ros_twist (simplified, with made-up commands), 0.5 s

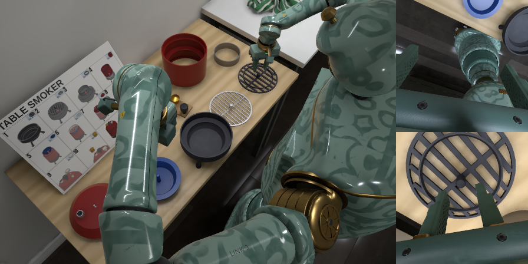R 343 -442 862, 1 -1 -100, 71 70 0, 36. L 372 238 1226, 0 0 -100, 0 -100 0, 110. Base. Camera 150 464 1812, 24 -45 -86, -88 -48 1

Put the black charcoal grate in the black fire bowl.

right_twist: {linear: {x: -0.005, y: 0.002, z: -0.076}, angular: {x: 0.00, y: 0.00, z: 0.00}}
right_gripper: {position: 0.036}
left_twist: {linear: {x: 0.000, y: 0.000, z: 0.000}, angular: {x: 0.00, y: 0.00, z: 0.00}}
left_gripper: {position: 0.110}
cmd_vel: {linear: {x: 0.000, y: 0.000}, angular: {z: 0.000}}
